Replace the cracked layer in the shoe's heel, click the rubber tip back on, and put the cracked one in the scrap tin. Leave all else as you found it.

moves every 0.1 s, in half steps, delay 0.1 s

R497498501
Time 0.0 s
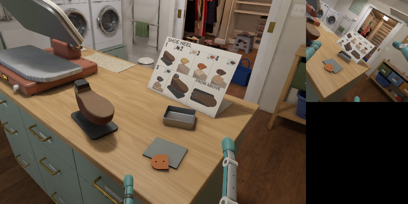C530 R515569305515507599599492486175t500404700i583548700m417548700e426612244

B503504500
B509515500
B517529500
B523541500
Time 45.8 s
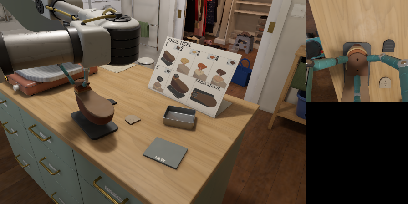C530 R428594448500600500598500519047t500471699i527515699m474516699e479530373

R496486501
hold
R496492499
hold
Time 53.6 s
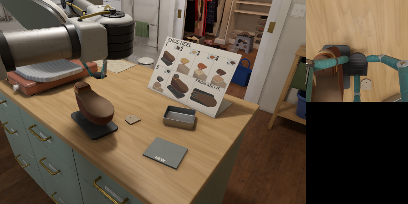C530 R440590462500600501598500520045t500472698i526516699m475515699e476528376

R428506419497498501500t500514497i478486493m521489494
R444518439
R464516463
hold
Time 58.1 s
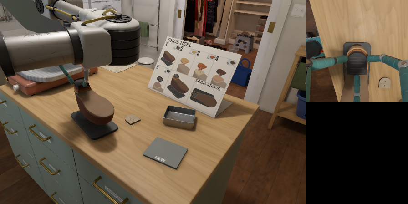C530 R428594448500600500598500520050t500469697i527517699m473516699e479531373

R511470497t500490501i508504500m492504500
R538460494t500491502m493504501
R576464487t500496501i504501500
R607478483
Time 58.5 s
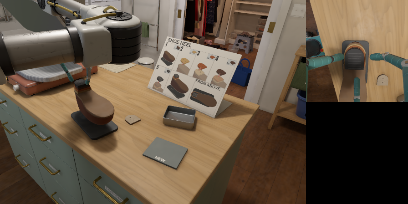C530 R433589447500600500598500521068t500459699i534521699m465520699e480529370

R627496479
R633514479e532510430
R632530479e530514434
R627546479
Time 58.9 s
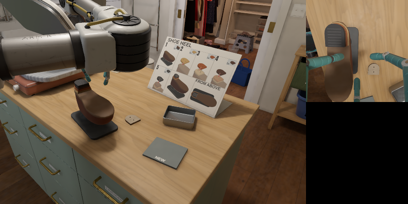C530 R454590444500600500598500520068t500460699i535520699m465520700e486530359

R620564481m499500500
R609580484
R594598485
R574612487
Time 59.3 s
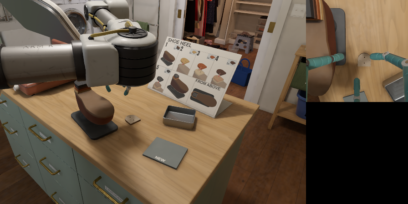C530 R472602442500600500598501520068t500460699i535520699m465520700e488535352

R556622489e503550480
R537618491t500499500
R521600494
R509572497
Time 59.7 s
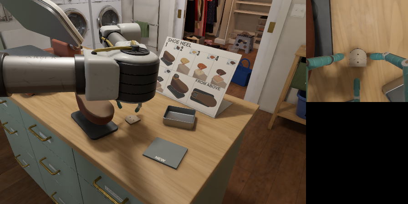C530 R480621440500600499598500520068t500459699i535520699m465520700e488543349

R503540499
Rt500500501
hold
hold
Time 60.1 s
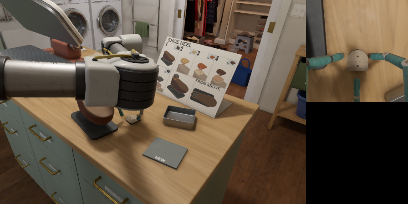C530 R481626440500600500598500520069t500459700i535520699m465520700e488545349

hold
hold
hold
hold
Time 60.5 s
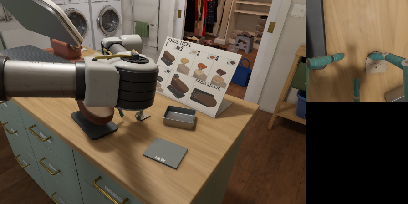C530 R481626440500600500598500520069t500459700i535520699m465520700e488545349

R520494517
R539490534500498500500
R554492546
R554496546
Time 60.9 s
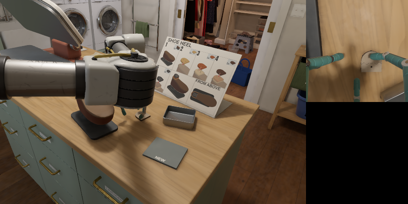C530 R486625444500600500598500521069t500459700i535520699m465520700e487545353

R538500532500498500500
R520498517
R506498506
hold
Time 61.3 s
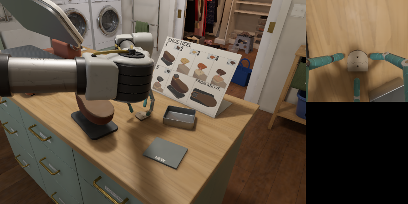C530 R491626448499600499598501522069t500459700i535520699m465520700e486545357

hold
hold
R498514499501498498500
R500530500
R500538500
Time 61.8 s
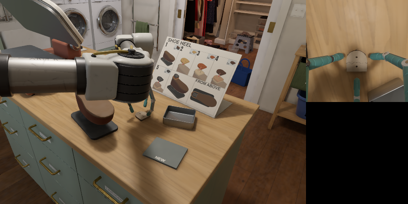C530 R491628448500600500597500523069t500459700i535520699m465520700e485546357

R500534500
hold
R496510499
hold
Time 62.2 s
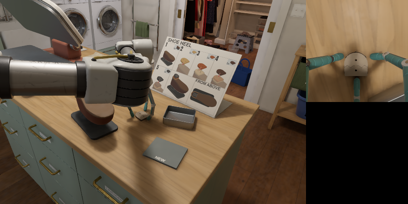C530 R492632448500600500597500523069t500459700i535520699m464520700e485549357

Rt500503500i498499500m503499500
Rt500509500i493496500m507496500
Rt500512500i490494500m511494500
Rt500503499i497498499m504498499
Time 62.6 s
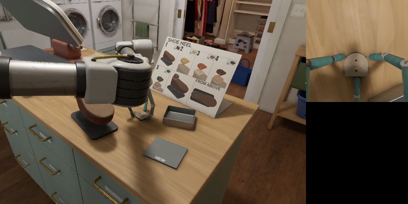C530 R491632448500600500597500523055t500466700i529517699m470517700e485549357

Rt500509498i489494498m511493498
Rt500515496i482489495m519489495
R496496499t500518496i479488494m521488494
R496484499e503488499
R498470499i480487494
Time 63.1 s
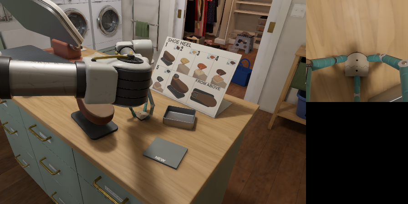C530 R491632448500600500597500523051t500468699i527517699m472516699e485548357

R498470499
hold
hold
hold
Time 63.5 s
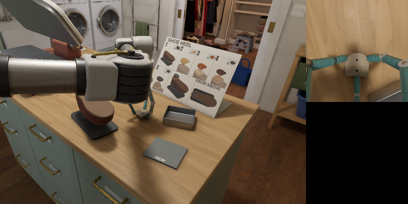C530 R491629448500600500597500523051t500468699i527516699m472516699e486546357

hold
R507470498
R521448494500498500500
R554432489500496500500
R587436480500494500500
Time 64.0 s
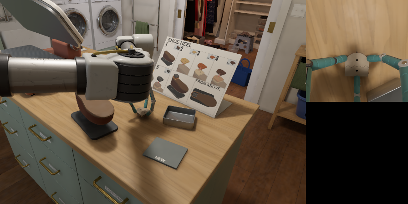C530 R494624448500600500597500523051t500468699i527516699m472516699e486544356

R615450477500492500500
R632470472500490500500e501480509
R639488470500490500500
R636500472500490500500
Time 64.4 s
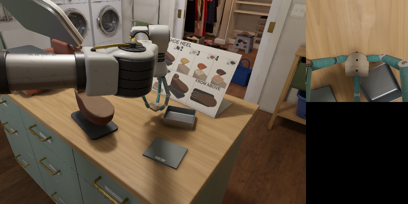C530 R511617445500600500596500528051t500468699i527516699m472516699e487540356

R616510475
R589514479
R553512486
hold
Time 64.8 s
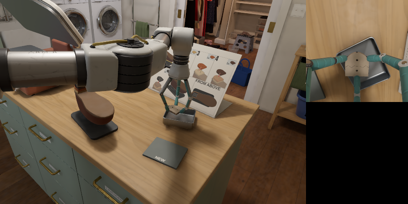C530 R528619441499600500595501531051t500468699i527516699m472516699e485541360

R508500496
hold
hold
R496496499501500498500
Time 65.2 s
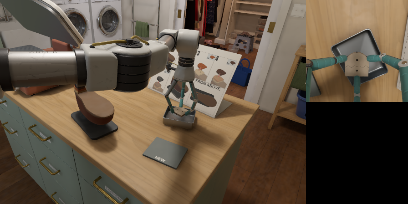C530 R532620440500600500595500531051t500468699i527516699m472516699e484541361

hold
R496496499
R496500499
R496516501
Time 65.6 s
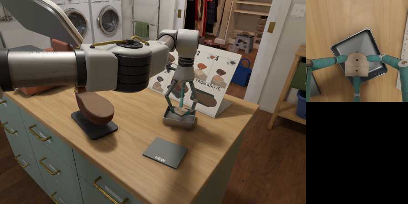C530 R532620440500600500595500531051t500468699i527516699m472516699e485541360

R496534501
R498548499
R498552499
R496544499
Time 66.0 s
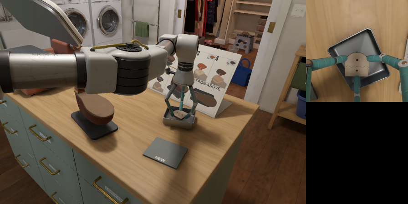C530 R532627441500600500595500531051t500468699i527516699m472516699e484544362

R496530499
R494516498
hold
R496500499
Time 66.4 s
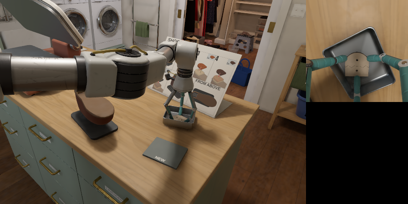C530 R532631441500600500595500531051t500468699i527516699m472516699e483547362

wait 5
R494496498t500515497i480486494
hold
hold
hold
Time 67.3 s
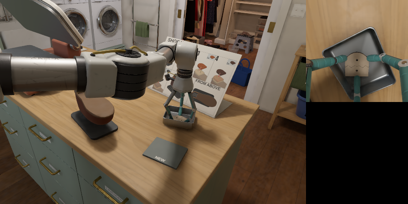C530 R532631440500600500595500531051t500468699i528516699m473516699e483547362

Rt500512498i485490496m515491496
Rt500504499i495497499m505497499
Rt500499500i501500500m499500500
Rt500499500i501501500m499501500
Rt500498500i501501500m498501500
Rt500498500i502501500
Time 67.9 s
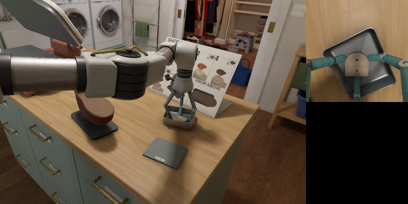C530 R532631440500600500595500531056t500466699i530517699m471517699e483547362

hold
Rm499501500
R496492499t500499500i501501500m498501500
R496470499e502480507
R496444499e505470504
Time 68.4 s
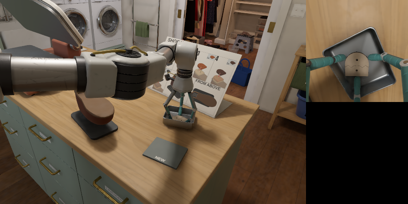C530 R532630440500600500595500531060t500464699i531518699m469518699e483546362

R496412499501500498500
R495396496504500495500t500496501i503502501m497502501
R493400496511500485500t500491501i508505501m492504501
R490418492521500475500t500486500i512507500m488507500
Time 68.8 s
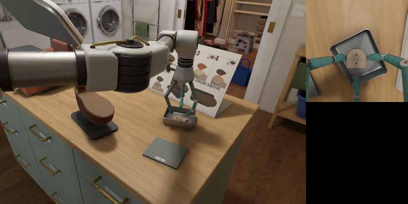C530 R532616441503600502595496531068t500459700i535520700m465520700e486539357

R487436489527500469500
R485444489530500466500
R482446490533498465500i502501500m498501500e523494387
R482450490533498465500
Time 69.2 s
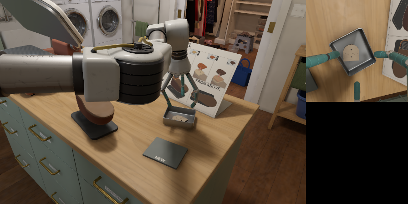C530 R532607440521596517592475529089t500449699i544526699m456526699e491538339

R480450489534498463500
R479452487534500463500
R477454486534500463500
R477454486533500465500
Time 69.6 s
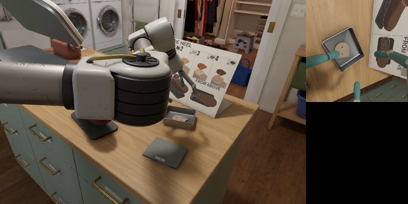C530 R531599439540585533585452522089t500449699i544526699m456526699e493539324

R477456486533498465500
R477458486530498466500
R479466487525498470500
R482472490520500479500
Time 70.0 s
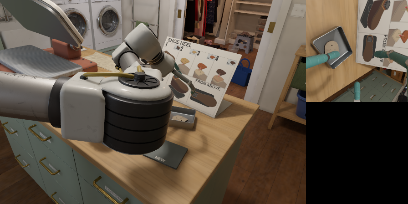C530 R529592438554570546574434514090t500449699i544526699m456526699e492542313

R489482494513500487500
hold
hold
R496496499501500498500
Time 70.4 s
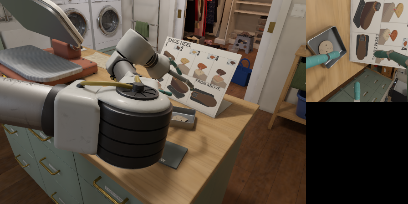C530 R529589438558565550570430510090t500449699i544526699m456526699e492543310

hold
hold
hold
hold
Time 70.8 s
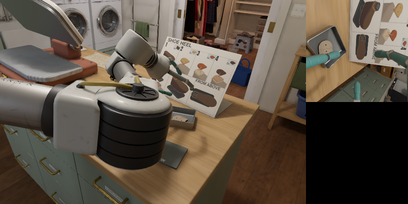C530 R529589437558564550570429510090t500449699i544526699m456526699e491543310

hold
hold
hold
hold
